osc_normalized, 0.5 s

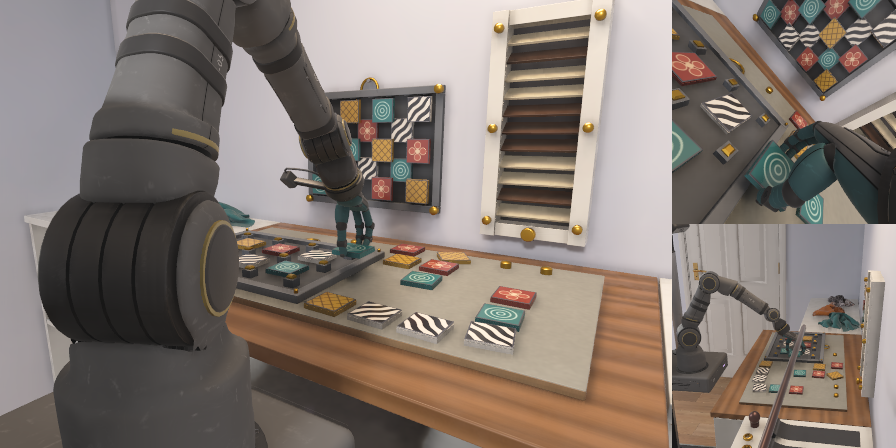R 534 119 69, 0 0 -100, 100 3 0, 51, tips 13 6 105, 17 70 105, 4 70 105. Base. Camera -114 -268 270, 82 53 -21, 54 -84 -1

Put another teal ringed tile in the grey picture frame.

[-0.005, 0.775, -0.006, -0.004, -0.008, -0.015, 0.09, 0.000, 0.000, 0.000, 0.000, 0.000, 0.000, 0.000, 0.000, 0.000, 0.000, 0.000, 0.000]
